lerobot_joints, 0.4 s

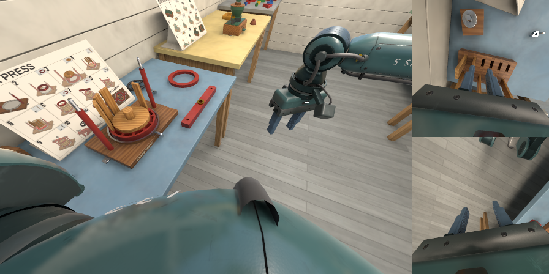R joints 106 34 -104 102 -78 82 -143, 447 -120 899, 0 1 -100, -49 87 1, 54. L joints 34 125 -76 71 -48 70 -65, 104 744 910, 0 0 -100, -13 -99 0, 26. Torso joints 297. Base. Head 14 51. Camera 103 19 1220, 61 16 -77, 25 -97 0
{"right_j1.pos": 106.2, "right_j2.pos": 33.8, "right_j3.pos": -104.2, "right_j4.pos": 102.4, "right_j5.pos": -77.6, "right_j6.pos": 82.1, "right_j7.pos": -143.1, "right_grip.pos": 49, "left_j1.pos": 33.9, "left_j2.pos": 124.9, "left_j3.pos": -76.2, "left_j4.pos": 70.8, "left_j5.pos": -48.5, "left_j6.pos": 70.1, "left_j7.pos": -65.1, "left_grip.pos": 24, "t1.pos": 297.1, "forward.pos": 0.0, "left.pos": 0.0, "turn_left.pos": 0.0, "pan.pos": 14.2, "tilt.pos": 50.7}

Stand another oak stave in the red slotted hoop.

{"right_j1.pos": 106.2, "right_j2.pos": 33.8, "right_j3.pos": -104.2, "right_j4.pos": 102.4, "right_j5.pos": -77.7, "right_j6.pos": 82.1, "right_j7.pos": -143.1, "right_grip.pos": 49, "left_j1.pos": 36.8, "left_j2.pos": 123.7, "left_j3.pos": -81.1, "left_j4.pos": 64.5, "left_j5.pos": -47.4, "left_j6.pos": 71.2, "left_j7.pos": -70.8, "left_grip.pos": 24, "t1.pos": 297.1, "forward.pos": -0.1, "left.pos": 0.0, "turn_left.pos": 0.0, "pan.pos": 14.2, "tilt.pos": 50.7}
